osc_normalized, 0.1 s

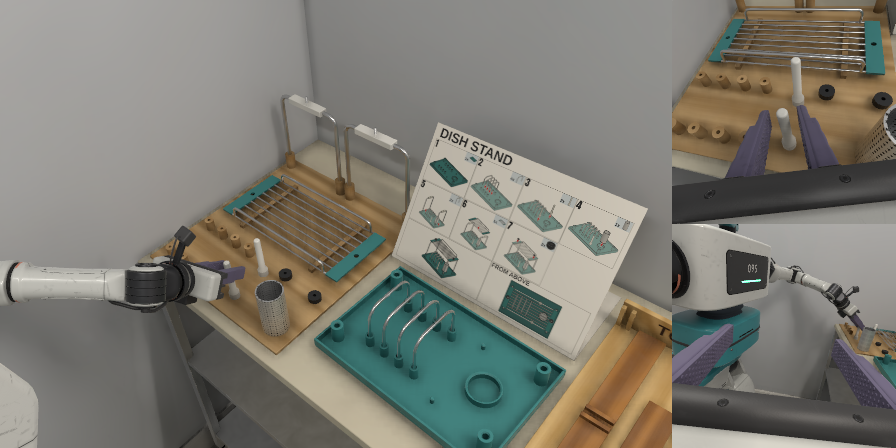R 340 -246 247, -34 94 -7, 94 34 -2, 128. L 522 503 82, 66 40 -63, 52 -86 0, 34. Base. Camera 261 -365 990, 38 63 -68, 83 -56 -7

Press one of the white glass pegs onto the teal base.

[0.000, 0.000, 0.000, 0.000, 0.000, 0.000, -1.00, 0.000, -0.001, -0.005, 0.000, 0.000, 0.000, 0.47, 0.000, 0.000, 0.000]
